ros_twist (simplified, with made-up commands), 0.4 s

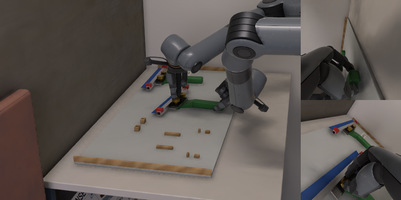R 667 -201 58, 1 -4 -100, 18 -98 4, 9, tips 19 35 123, 25 59 124, 6 62 126, -13 40 67. L 521 -211 25, 69 -12 -72, -2 98 -19, 10, tips 15 -28 123, 25 -65 126, 6 -45 63, -14 -43 56. Camera 239 1329 650, 30 -88 -36, -95 -30 -5

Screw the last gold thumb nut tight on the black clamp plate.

right_twist: {linear: {x: -0.003, y: 0.000, z: 0.003}, angular: {x: 0.00, y: -0.02, z: 2.16}}
right_gripper: {position: 0.000}
right_thumb: {thumb_x: -0.004, thumb_y: 0.009, thumb_z: -0.003}
right_index: {index_x: 0.000, index_y: -0.006, index_z: -0.001}
right_middle: {middle_x: 0.000, middle_y: -0.018, middle_z: -0.008}
right_ring: {ring_x: 0.000, ring_y: 0.000, ring_z: -0.003}
left_twist: {linear: {x: -0.001, y: -0.002, z: 0.000}, angular: {x: 0.00, y: 0.00, z: 0.00}}
left_gripper: {position: 0.000}
left_thumb: {thumb_x: 0.000, thumb_y: 0.000, thumb_z: 0.000}
left_index: {index_x: 0.000, index_y: 0.000, index_z: 0.000}
left_middle: {middle_x: 0.000, middle_y: 0.000, middle_z: 0.000}
left_ring: {ring_x: 0.000, ring_y: 0.000, ring_z: 0.000}
